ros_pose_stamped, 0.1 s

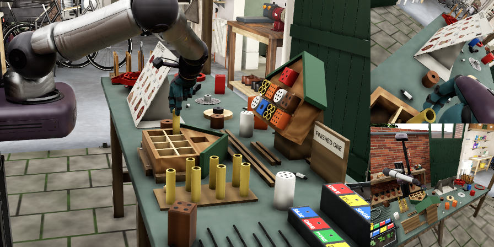R 472 215 139, -5 1 -100, -1 100 2, 16, tips 15 30 124, 25 60 126, 7 61 125, -10 43 56, -22 42 51. Base. Camera 158 -1192 561, 23 92 -31, 97 -23 2
pose: {position: {x: 0.4718, y: 0.2146, z: 0.1388}, orientation: {x: 0.006, y: -1.000, z: -0.008, w: 0.023}}
gripper: {position: 0.0157}
thumb: {thumb_x: 0.0153, thumb_y: 0.0301, thumb_z: 0.1244}
index: {index_x: 0.0251, index_y: 0.0604, index_z: 0.1261}
middle: {middle_x: 0.0065, middle_y: 0.0612, middle_z: 0.1249}
ring: {ring_x: -0.0098, ring_y: 0.0426, ring_z: 0.0558}
little: {little_x: -0.0217, little_y: 0.0418, little_z: 0.0511}
base: {forward: 0.0000, left: 0.0000, turn_left: 0.000}

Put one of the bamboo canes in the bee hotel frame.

pose: {position: {x: 0.4735, y: 0.2159, z: 0.1193}, orientation: {x: 0.005, y: -1.000, z: -0.008, w: 0.022}}
gripper: {position: 0.0008}
thumb: {thumb_x: 0.0177, thumb_y: 0.0429, thumb_z: 0.1207}
index: {index_x: 0.0223, index_y: 0.0524, index_z: 0.1231}
middle: {middle_x: 0.0063, middle_y: 0.0570, middle_z: 0.1233}
ring: {ring_x: -0.0100, ring_y: 0.0421, ring_z: 0.0561}
little: {little_x: -0.0214, little_y: 0.0418, little_z: 0.0512}
